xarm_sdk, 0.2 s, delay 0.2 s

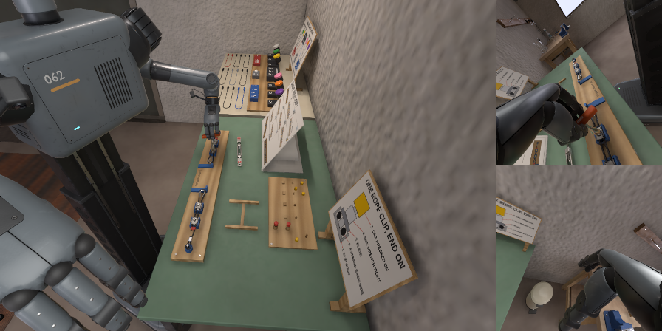R 476 -284 532, 0 0 -100, 100 0 0, 96, tips 17 -13 122, 29 106 123, 6 107 125, -18 107 121. L 99 431 132, 1 0 -100, -54 84 0, 9, tips 16 -32 123, 25 -60 125, 6 -56 124, -13 -40 64. Base. Camera 671 -299 794, -34 65 -68, 88 47 2
right.set_servo_cartesian([476.3, -283.8, 531.8, -180.0, -0.1, 90.0])
right.set_gripper_position(850)
right.move_thumb(16.8, -12.7, 121.9)
right.move_index(29.1, 106.0, 123.5)
right.move_middle(5.6, 107.0, 124.6)
right.move_ring(-18.0, 106.8, 121.1)
left.set_servo_cartesian([98.7, 430.6, 132.2, 180.0, 0.4, -147.6])
left.set_gripper_position(82)
left.move_thumb(16.1, -32.2, 123.3)
left.move_index(24.7, -59.9, 124.7)
left.move_middle(5.6, -56.2, 124.2)
left.move_ring(-13.2, -40.2, 64.5)
base.move(0.0, 0.0, 0.0)

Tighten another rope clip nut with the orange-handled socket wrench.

right.set_servo_cartesian([476.9, -282.9, 532.0, -180.0, 0.0, 90.0])
left.set_servo_cartesian([98.3, 431.5, 132.2, 179.8, 0.1, -199.5])
left.set_gripper_position(0)
left.move_thumb(18.9, -52.0, 116.8)
left.move_index(23.8, -49.1, 121.1)
left.move_middle(5.6, -48.1, 120.2)
left.move_ring(-13.2, -40.2, 60.2)
base.move(0.0, 0.1, 0.0)
